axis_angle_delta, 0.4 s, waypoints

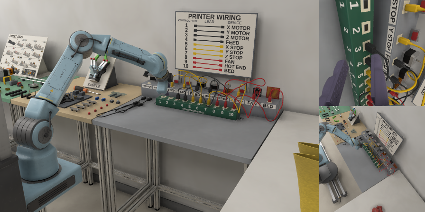R 671 -241 970, 67 7 -74, 71 24 67, 35. Base. Camera -639 -989 1419, 80 49 -34, 52 -86 -1

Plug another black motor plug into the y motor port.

position: 0.2 6.9 -3.2; rotation: 0.73 0.05 -0.69 45.6
base: 0.0 0.0 0.0
